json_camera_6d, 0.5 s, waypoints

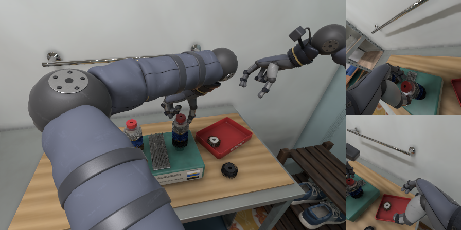R 264 -89 614, -40 82 40, -39 -55 74, 65, tips 15 7 124, 24 86 125, 7 86 125, -10 40 66, -21 39 59. L 23 4 583, 0 80 60, 87 30 -39, 46, tips 15 -16 125, 23 -78 125, 7 -77 125, -10 -40 66, -21 -39 60. Base. Camera 576, 0 -80 -60
{"right": {"position": [0.264, -0.089, 0.614], "rotation": [-0.826, -0.138, -0.546, -0.395, -0.549, 0.737], "gripper": 0.065, "thumb": [0.015, 0.007, 0.124], "index": [0.024, 0.086, 0.125], "middle": [0.007, 0.086, 0.125], "ring": [-0.010, 0.040, 0.066], "little": [-0.021, 0.039, 0.059]}, "left": {"position": [0.023, 0.004, 0.583], "rotation": [0.490, -0.521, 0.698, 0.872, 0.297, -0.390], "gripper": 0.046, "thumb": [0.015, -0.016, 0.125], "index": [0.023, -0.078, 0.125], "middle": [0.007, -0.077, 0.125], "ring": [-0.010, -0.040, 0.066], "little": [-0.021, -0.039, 0.060]}, "base": [0.000, 0.000, 0.000]}

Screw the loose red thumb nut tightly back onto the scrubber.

{"right": {"position": [0.265, -0.090, 0.614], "rotation": [-0.826, -0.139, -0.546, -0.395, -0.549, 0.737], "gripper": 0.065, "thumb": [0.015, 0.006, 0.124], "index": [0.024, 0.086, 0.125], "middle": [0.007, 0.086, 0.125], "ring": [-0.010, 0.041, 0.065], "little": [-0.022, 0.040, 0.059]}, "left": {"position": [0.025, 0.004, 0.583], "rotation": [0.491, -0.520, 0.699, 0.871, 0.298, -0.390], "gripper": 0.046, "thumb": [0.014, -0.015, 0.125], "index": [0.023, -0.078, 0.125], "middle": [0.006, -0.077, 0.125], "ring": [-0.010, -0.040, 0.066], "little": [-0.021, -0.039, 0.060]}, "base": [0.000, 0.000, 0.000]}
